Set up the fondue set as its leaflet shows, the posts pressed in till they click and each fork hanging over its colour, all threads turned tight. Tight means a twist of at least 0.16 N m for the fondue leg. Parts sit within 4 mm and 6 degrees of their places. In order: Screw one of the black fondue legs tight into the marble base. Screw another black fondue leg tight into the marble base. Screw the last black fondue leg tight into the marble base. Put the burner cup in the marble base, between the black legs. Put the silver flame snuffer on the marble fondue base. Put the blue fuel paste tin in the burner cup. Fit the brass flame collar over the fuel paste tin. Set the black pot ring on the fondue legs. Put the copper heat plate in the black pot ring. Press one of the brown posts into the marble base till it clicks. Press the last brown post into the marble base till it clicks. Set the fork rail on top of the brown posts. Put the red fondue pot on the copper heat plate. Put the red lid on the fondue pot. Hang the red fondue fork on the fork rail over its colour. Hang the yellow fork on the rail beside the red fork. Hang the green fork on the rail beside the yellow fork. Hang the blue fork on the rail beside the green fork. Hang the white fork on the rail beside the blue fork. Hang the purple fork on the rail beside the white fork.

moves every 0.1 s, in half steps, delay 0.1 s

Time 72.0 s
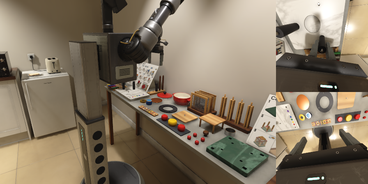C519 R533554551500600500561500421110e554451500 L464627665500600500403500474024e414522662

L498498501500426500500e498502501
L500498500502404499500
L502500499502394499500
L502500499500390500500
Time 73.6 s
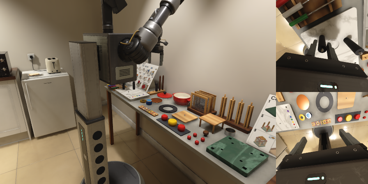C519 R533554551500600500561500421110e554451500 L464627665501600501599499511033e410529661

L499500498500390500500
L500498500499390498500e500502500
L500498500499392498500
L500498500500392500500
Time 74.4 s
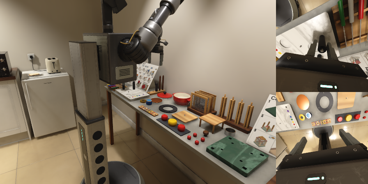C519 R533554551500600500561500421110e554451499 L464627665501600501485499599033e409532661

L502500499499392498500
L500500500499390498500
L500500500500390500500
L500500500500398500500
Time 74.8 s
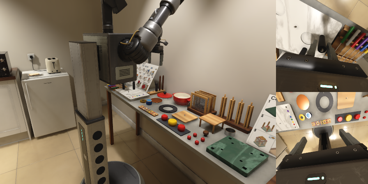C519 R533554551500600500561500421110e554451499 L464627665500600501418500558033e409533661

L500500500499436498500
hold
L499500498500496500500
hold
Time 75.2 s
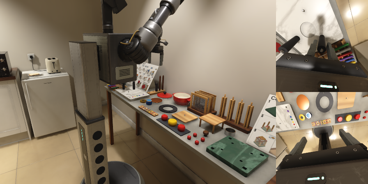C519 R533554551500600500561500421110e554451499 L464627665501600501403501523033e408534660

L502500499
L502498499500504500467
L500498500500520500500e505492502
L500500500500542500500
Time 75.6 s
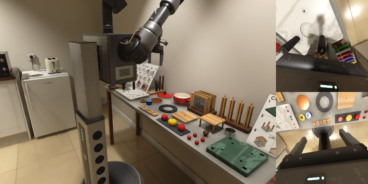C519 R533554551500600500561500421110e554451499 L464627665500600501403500525029e409534661

L500500500500572500500
L500500500500594500500
L500500500501608502500
L500500500501610502500e505492502
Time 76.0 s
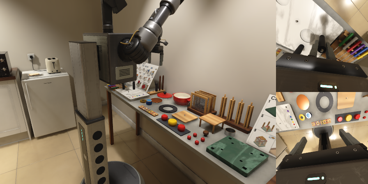C519 R533554551500600500561500421110e554451499 L464627665500600500431500573024e409533661

L500500500501610502500
L500500500501608502500
L500500500503608501500e505490502
L500500500503610501500
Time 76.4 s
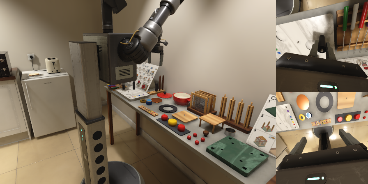C519 R533554551500600500561500421110e554451499 L464627665501600500504500600024e409531661

L500500500503610501500
L500500500503608501500
L500500500503610501500
L499500498503610501500e505488502
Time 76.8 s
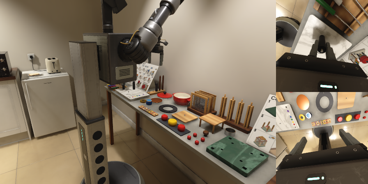C519 R533554551500600500561500421110e554451499 L464627665500600500575500566024e410530661

L499498498503608501500
L499498498502610499500
L499498498502610499500
L499498498502608499500
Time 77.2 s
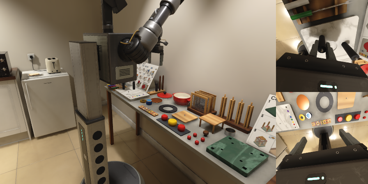C519 R533554551500600500561500421110e554451499 L464627665500600500600500491024e411528661

L499498498502610499500e505488502
L499498498502610499500
L499498498502610499500
L499498498502608499500
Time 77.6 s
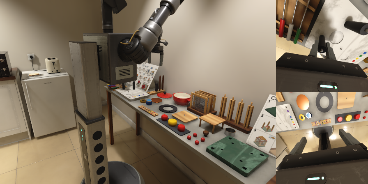C519 R533554551500600500561500421110e554451499 L464627665500600500563500422024e412526662

L499498498502610499500
L499498498502610499500e503488501
L497498499502610499500
L497498499502612499500
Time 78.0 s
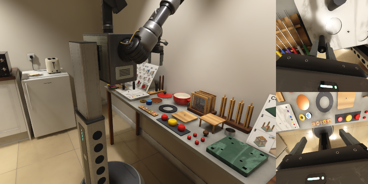C519 R533554551500600500561500421110e554451500 L464627665500600500489500401024e413524662

L500498500502612499500
L502498499503612501500e510488502
L499498498503614501500
L499498498503604501500
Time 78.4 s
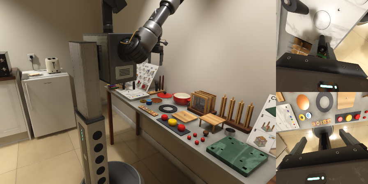C519 R533554551500600500561500421110e554451500 L464627665500600500420500439024e414522662

L499498498502566499500
L498498501502526499500
hold
hold
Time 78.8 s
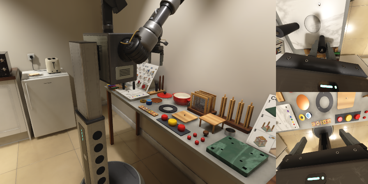C519 R533554551500600500561500421110e554451499 L464627665500600500403500475024e414522662

L498498501500482500510
L498498501500460500508
L498498501500436500500
L500500500502420499500e498504501
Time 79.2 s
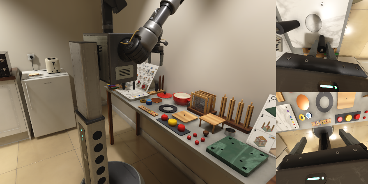C519 R533554551500600500561500421110e554451499 L464627665500600500410500457032e413523662

L500500500502412499500
L502498499499412498500
L502500499499412498500
L500500500500412500500
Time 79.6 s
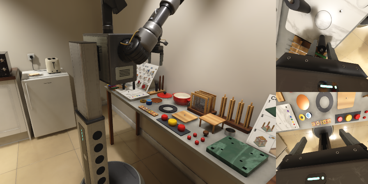C519 R533554551500600500561500421110e554451499 L464627665500600501453501412032e412524662

L500500500500414500500e497502499
L500500500499418498500
L500500500500448500500
L499500498500480500500
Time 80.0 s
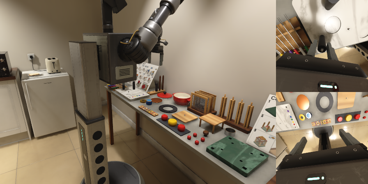C519 R533554551500600500561500421110e554451500 L464627665501600501512500401032e412525662

hold
L500500500
L500500500500504500468
L500500500500520500500
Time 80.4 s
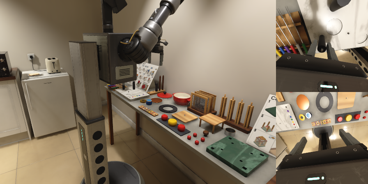C519 R533554551500600500561500421110e554451500 L464627665501600501515501401032e412525662

L500500500500538500500
L500498500501558502500
L500498500501572502500
L502498499500578500500e508490503
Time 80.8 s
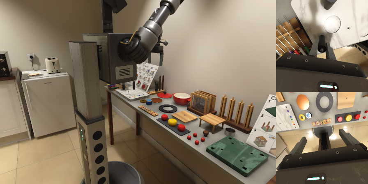C519 R533554551500600500561500421110e554451500 L464627665500600500483500401025e412525662

L499498498503578501500
L497498499503578501500
L498500501502572499500
L498500501502546499500
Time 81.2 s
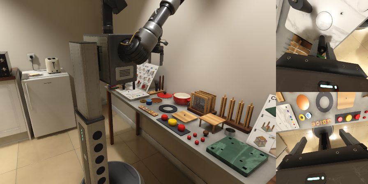C519 R533554551500600500561500421110e554451499 L464627665500600500433500425025e413523662

L500500500502518499500
hold
hold
L499500498502502499516
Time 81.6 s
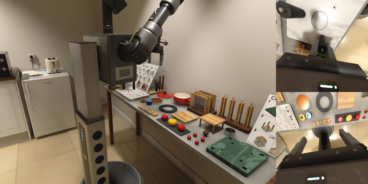C519 R533554551500600500561500421110e554451499 L464627665500600500424500435024e413523662

hold
hold
hold
L500496500500500500500
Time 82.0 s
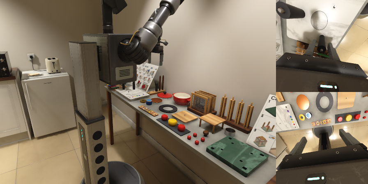C519 R533554551500600500561500421110e554451499 L464627665501600501423501436040e413523662

L500476500
L500456500
L500444500
L504442498500498500500e496468497
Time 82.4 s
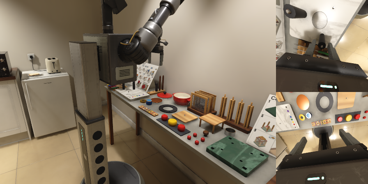C519 R533554551500600500561500421110e554451499 L464619665501600501423501436040e410520662

L518448495500486500500
L536458495501468502500
L550474492498444501500
L557484493500424500500
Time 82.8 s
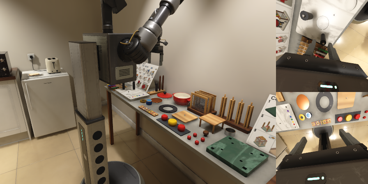C519 R533554551500600500561500421110e554451499 L470610664501600501440501420040e415515662

L553492493500412500500
L548496493500410500500
L546498494500410500500
L544498493500412500500e546500498
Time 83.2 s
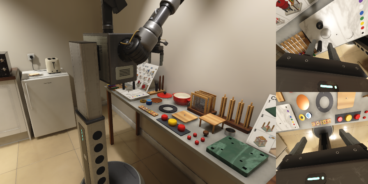C519 R533554551500600500561500421110e554451499 L481609663500600501502501400040e426516662

L546498494499410498500
L548500493501408497500
L545502492500410500500e546498494
L546498494500410500500e552488491
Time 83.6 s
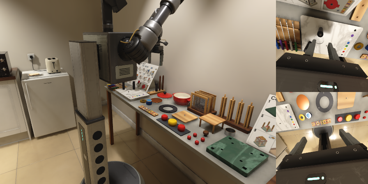C519 R533554551500600500561500421110e554451500 L491609661500600500563500422040e435516661

L546498494502412499500
L548498493502410499500
L545502492500410500500e548500488
L546502494499410498500e549498486
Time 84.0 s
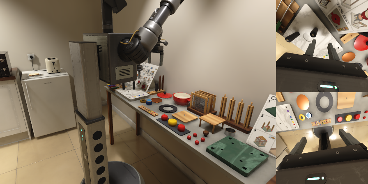C519 R533554551500600500561500421110e554451499 L501609660500600501597501477040e445516659

L546500494500410500500e542504489
L546500494500410500500e546502485
L548500493500410500500e546500485
L548500493502410499500e545504483
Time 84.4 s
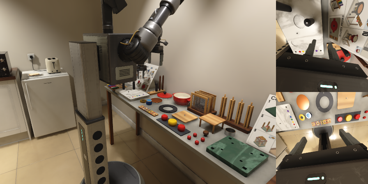C519 R533554551500600500561500421110e554451499 L511609659500600500591500542040e455517656

L545502492502410499500e546500480
L544504493500410500500e543506482
L546500494499410498500e542504481
L546502494499410498500e543504478
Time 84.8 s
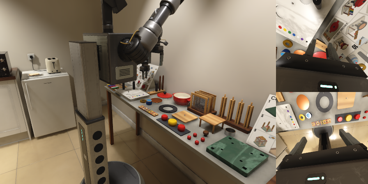C519 R533554551500600500561500421110e554451500 L521610657500600500545500589040e465518652

L548502493502410499500e546506476
L546502494502410499500e545506474
L546502494500410500500e547510473
L546504494500410500500e548520471
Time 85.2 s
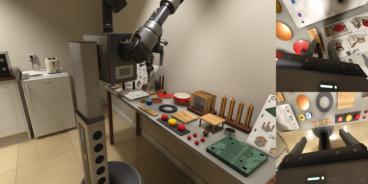C519 R533554551500600500561500421110e554451500 L531610656500600500481500598040e475519646

L545506492500412500500e549518468
L548504493501412497500e549512461
Re502498504 L548508493502420499500e553520454
L548512493500432500500e557528445
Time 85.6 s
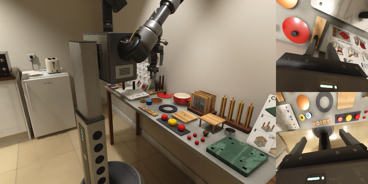C519 R533554551500600500561500421110e554450500 L541611655500600501426500568040e486523638

L544518493500452500500
L537514497502472499500
L519512497502488499500
hold
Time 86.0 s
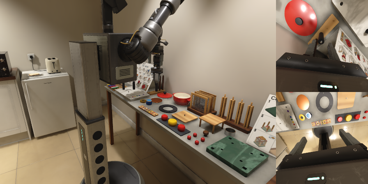C519 R533554551500600500561500421110e554451499 L548615653500600501412499547040e496529627

hold
hold
L500500500500500500500
hold
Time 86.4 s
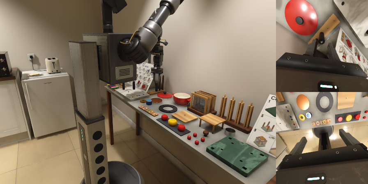C519 R533554551500600500561500421110e554451500 L548615654500600501412500547040e495529627

L502508499
L502520504498498501500
L501534506
L502540504
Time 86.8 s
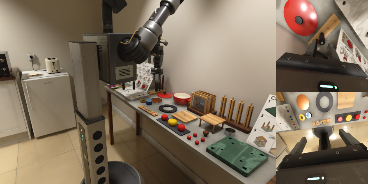C519 R533554551500600500561500421110e554451500 L549619654500600500411500546040e499533622

L501536502
L500528500
L500516500
L499508498
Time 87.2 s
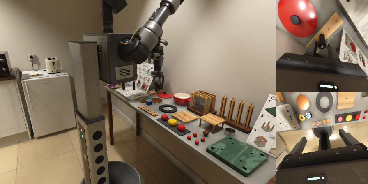C519 R533554551500600500561500421110e554451500 L549625654499600500411500546040e500538619

hold
hold
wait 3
L500502500
hold
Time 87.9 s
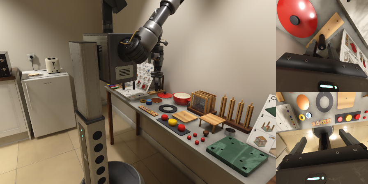C519 R533554551500600500561500421110e554451499 L549625654500600500411500546040e500539619

hold
hold
L498498501499500498460
hold
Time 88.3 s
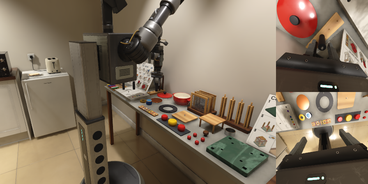C519 R533554551500600500561500421110e554451499 L549626654500600500411500546040e500539619

L500500500500500500500
hold
L500500500
hold
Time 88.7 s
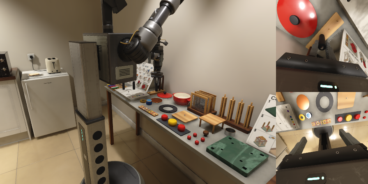C519 R533554551500600500561500421110e554451500 L549625655500600500411500546024e500539619

L500490500
L500470500
L486460498e470460554
L468458494500502500500e436454594
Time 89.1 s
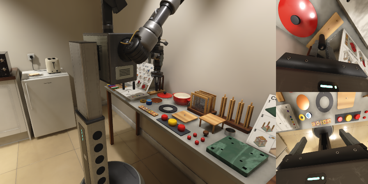C519 R533554551500600500561500421110e554451500 L549622654500600500411500546024e497534624

L456458494500504500500e421456595
L432470490498506501500e408468591
L413482484497510499500e393480589
L398490481500512500500e388478579
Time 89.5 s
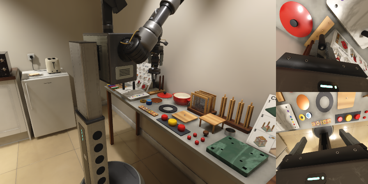C519 R533554551500600500561500421110e554451499 L537615653500600500413500549024e477527644

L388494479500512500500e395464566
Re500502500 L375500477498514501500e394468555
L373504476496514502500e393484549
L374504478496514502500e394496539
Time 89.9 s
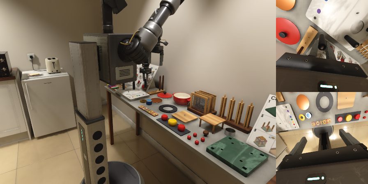C519 R533554551500600500561500421110e554451499 L513614648501600501419500558024e454522657

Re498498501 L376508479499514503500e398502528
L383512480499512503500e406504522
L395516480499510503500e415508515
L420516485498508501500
